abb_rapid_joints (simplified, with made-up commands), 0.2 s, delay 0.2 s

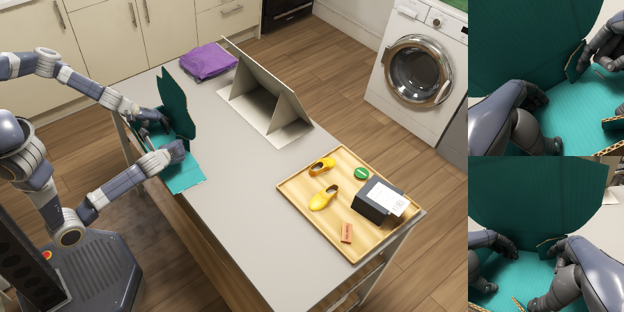R joints 51 8 -53 92 42 -53 13, 507 -77 40, 6 70 -71, 100 -9 0, 57, tips 15 -2 124, 15 96 125, 6 44 74, -10 40 66, -21 39 60. L joints 32 57 -102 89 22 -54 75, 517 24 18, 2 -18 -98, -99 10 -3, 62, tips 16 -8 124, 21 -85 126, 4 -85 125, -12 -86 122, -27 -88 109. Torso joints 601. Base. Camera 142 -994 1111, 38 53 -76, 81 -59 0
T_ROB_R: MoveAbsJ [50.6,7.5,-53.3,92.1,42.3,-52.6,13.4], v10, fine, tool0;
T_ROB_R: g_MoveTo 56.9;
T_ROB_R: Set_thumb [14.8,-2.2,124.5];
T_ROB_R: Set_index [15.2,95.8,125.4];
T_ROB_R: Set_middle [6.1,43.8,73.9];
T_ROB_R: Set_ring [-9.6,40.2,66.2];
T_ROB_R: Set_little [-21.2,38.8,59.6];
T_ROB_L: MoveAbsJ [31.8,56.6,-101.6,88.6,22.0,-54.3,75.2], v10, fine, tool0;
T_ROB_L: g_MoveTo 62.3;
T_ROB_L: Set_thumb [15.6,-7.7,123.8];
T_ROB_L: Set_index [21.2,-85.0,125.7];
T_ROB_L: Set_middle [4.4,-84.9,124.7];
T_ROB_L: Set_ring [-12.5,-85.8,121.6];
T_ROB_L: Set_little [-27.4,-87.8,109.1];
Set_torso [600.5];
Set_base [0.0,0.0,0.0];

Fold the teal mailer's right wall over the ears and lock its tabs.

T_ROB_R: MoveAbsJ [57.3,8.3,-48.0,94.5,47.4,-62.6,5.5], v200, fine, tool0;
T_ROB_R: g_MoveTo 57.9;
T_ROB_R: Set_thumb [14.9,-2.3,124.2];
T_ROB_R: Set_index [15.3,96.4,125.3];
T_ROB_R: Set_middle [6.1,43.9,73.8];
T_ROB_R: Set_ring [-10.4,40.4,65.5];
T_ROB_R: Set_little [-21.0,38.9,59.2];
T_ROB_L: MoveAbsJ [32.1,55.0,-102.7,87.5,19.2,-53.1,76.4], v40, fine, tool0;
T_ROB_L: g_MoveTo 60.9;
T_ROB_L: Set_thumb [14.5,-9.7,124.9];
T_ROB_L: Set_index [21.2,-85.8,126.0];
T_ROB_L: Set_middle [3.3,-85.9,124.8];
T_ROB_L: Set_little [-27.5,-87.6,109.2];
Set_torso [599.6];
Set_base [-0.1,0.0,0.0];
